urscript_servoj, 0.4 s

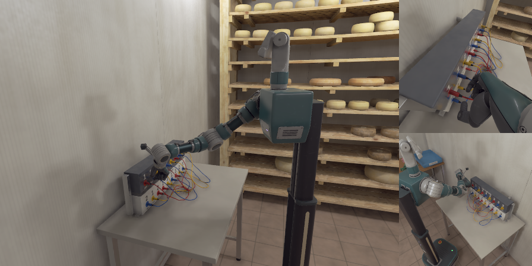R joints 51 4 -54 62 9 -106 158, 652 -64 180, 48 4 -88, -33 -92 -22, 13, tips 17 27 106, 17 67 108, 6 44 73, -10 40 64, -22 40 57. Torso joints 866. Base. Camera 411 1027 733, -1 -96 -27, -100 1 -2
servoj([0.8880, 0.0768, -0.9379, 1.0787, 0.1551, -1.8497, 2.7545])
rq_move(220)
set_thumb([0.017, 0.027, 0.106])
set_index([0.017, 0.067, 0.108])
set_middle([0.006, 0.044, 0.073])
set_ring([-0.010, 0.040, 0.064])
set_little([-0.022, 0.040, 0.057])
set_torso([0.866])
set_base([0.000, 0.000, 0.0000])

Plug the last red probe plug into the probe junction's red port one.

servoj([0.7360, 0.2840, -1.0183, 1.5461, 0.1342, -1.9593, 2.6149])
rq_move(144)
set_thumb([0.015, 0.007, 0.120])
set_index([0.015, 0.088, 0.123])
set_middle([0.006, 0.044, 0.074])
set_ring([-0.010, 0.040, 0.065])
set_little([-0.021, 0.040, 0.059])
